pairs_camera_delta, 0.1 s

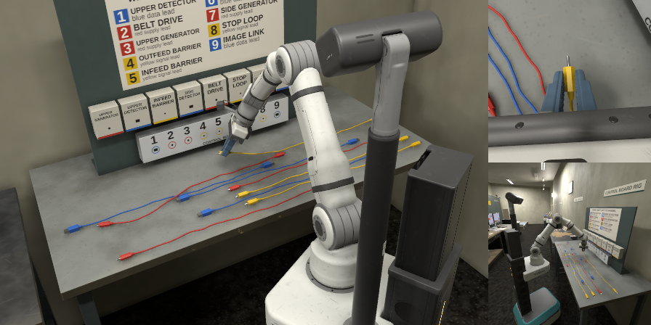R -64 -39 1679, -45 76 46, -5 -54 84, 13. Base. Camera 936, -6 -84 -54

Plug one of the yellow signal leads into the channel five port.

position x=+3 y=-11 z=-1 rotation rx=+0.5 ry=+8.4 rz=+5.4 grip=-13 | base forward=+0 left=+0 turn_left=+0.0
